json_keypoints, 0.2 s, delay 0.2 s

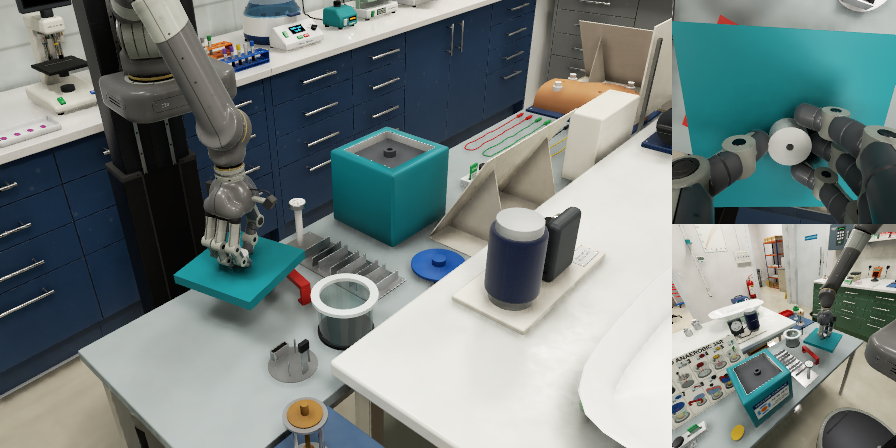R 500 -63 149, 2 -2 -100, 36 -93 3, 35, tips 0 -25 175, 30 17 176, 0 33 180, -30 19 176. Camera 1503 -564 868, -68 52 -52, 62 78 -4
{"arm": {"points": [498.1, -60.7, 268.5, 490.1, -37.7, 147.9, 509.6, -89.0, 149.3], "thumb": [0.0, -25.1, 175.2], "index": [30.3, 17.5, 176.2], "middle": [0.0, 33.1, 179.6], "ring": [-30.3, 18.6, 176.0]}}

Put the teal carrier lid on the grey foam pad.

{"arm": {"points": [484.8, 30.5, 311.3, 479.9, 47.4, 190.9, 492.1, 9.4, 191.7], "thumb": [0.0, -18.1, 173.6], "index": [30.3, 19.1, 176.6], "middle": [0.0, 16.5, 175.2], "ring": [-30.3, 19.3, 176.5]}}
